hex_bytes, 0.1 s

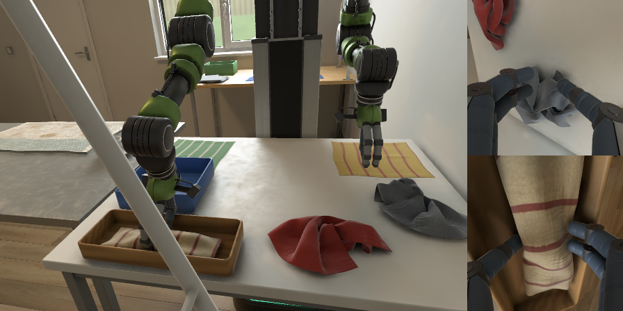R -190 415 505, -16 95 -27, -17 -29 -94, 51, tips 0 -34 146, 12 34 146, -12 33 147. L 316 349 667, -10 87 -49, 17 50 85, 26, tips 0 22 145, 12 -21 146, -12 -21 147. Base. Camera 451, -3 42 91, 100 7 0

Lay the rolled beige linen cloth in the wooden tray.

80080080080080080096B800800800800800800800800800800800800800800800C9B800800800800800800800800800800800800
